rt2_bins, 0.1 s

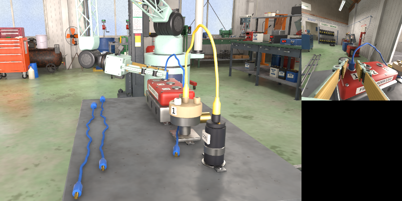R 562 -164 142, 42 89 -17, 90 -43 0, 35. Camera 1737 -433 331, -95 18 -25, 19 98 -1

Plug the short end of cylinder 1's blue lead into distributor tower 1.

0 125 123 129 128 128 128 204
